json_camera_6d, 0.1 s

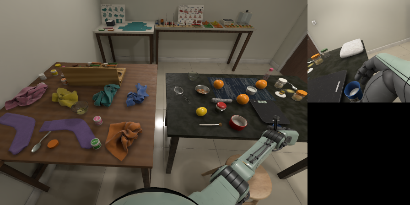R 734 158 801, 31 -11 95, 93 26 -27, 55, tips 20 19 149, 31 93 150, 8 93 150, -13 48 80. Base. Head 0 44. Camera 666, 0 -72 -70
{"arm": {"position": [0.734, 0.158, 0.801], "rotation": [0.213, -0.960, -0.180, 0.927, 0.257, -0.272], "gripper": 0.055, "thumb": [0.020, 0.019, 0.149], "index": [0.031, 0.093, 0.150], "middle": [0.008, 0.093, 0.150], "ring": [-0.013, 0.048, 0.080]}, "base": [0.000, 0.000, 0.000], "head": [0.001, 0.769]}

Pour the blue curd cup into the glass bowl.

{"arm": {"position": [0.736, 0.156, 0.807], "rotation": [0.215, -0.960, -0.179, 0.927, 0.258, -0.274], "gripper": 0.055, "thumb": [0.020, 0.019, 0.149], "index": [0.031, 0.093, 0.150], "middle": [0.008, 0.094, 0.149], "ring": [-0.013, 0.048, 0.079]}, "base": [0.000, 0.000, 0.000], "head": [0.001, 0.770]}
